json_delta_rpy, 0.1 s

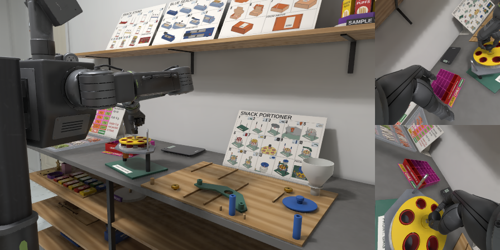R 509 59 182, 0 0 -100, 93 36 0, 9, tips 13 24 104, 13 55 105, 5 38 53, -9 36 47, -18 35 43. L 503 322 331, 0 0 -100, -92 39 0, 54, tips 13 6 104, 12 -85 105, 5 -36 62, -8 -34 55, -18 -32 50. Base. Camera -448 -795 420, 85 50 -16, 51 -86 1

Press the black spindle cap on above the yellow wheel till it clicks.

{"right": {"position": {"x": -0.3, "y": 0.1, "z": -0.4}, "grip": 0.00}, "left": {"grip": 0.68}}
